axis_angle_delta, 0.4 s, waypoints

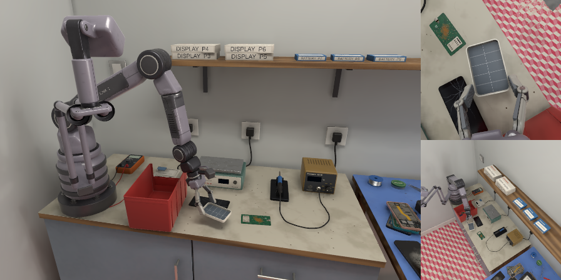R 313 -353 823, 20 -35 -92, -89 -46 -2, 59. Camera -104 -1027 1373, 50 78 -37, 84 -54 -1

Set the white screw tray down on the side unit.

position: 0.1 -0.3 -4.2; rotation: -0.99 -0.12 0.08 3.9; gripper: 4.9
